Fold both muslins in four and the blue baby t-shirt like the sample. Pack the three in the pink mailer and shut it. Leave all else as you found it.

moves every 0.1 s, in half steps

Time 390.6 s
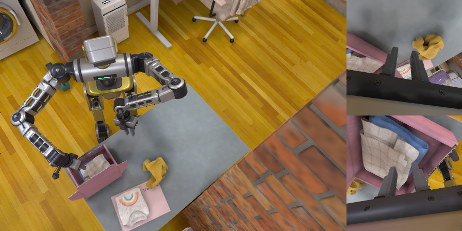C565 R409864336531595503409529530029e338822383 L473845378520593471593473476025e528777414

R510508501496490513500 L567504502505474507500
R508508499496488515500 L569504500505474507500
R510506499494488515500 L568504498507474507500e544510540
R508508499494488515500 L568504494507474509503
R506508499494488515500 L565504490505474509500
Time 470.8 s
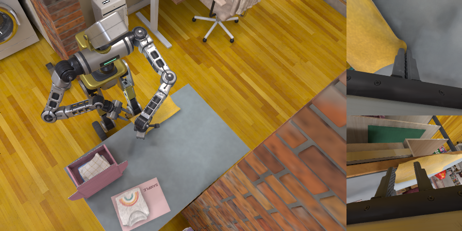C565 R462883421572569494531475592037e354862411 L485886395501600507487507401002e519822453

R503504495560548497504
R503504493558548497500
R505506495558548495505
R505506495560550495500
R505506493560550497504
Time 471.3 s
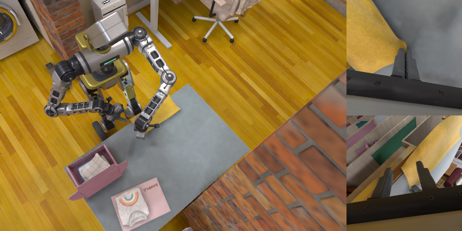C565 R463885420574568499562433541050e354868422 L485886394501600507487507401002e519822453

R503506495558548497500
R503508495554544496500
R505512495534528497500
R510514499
R512512500
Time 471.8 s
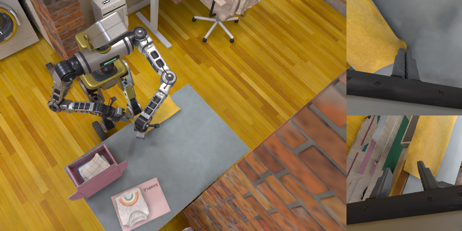C565 R465888419575566501566425501050e356872432 L485886394501600507487507401002e519822453

R512510500500500500503
R514506500
R516504500
R516502500
R518500501
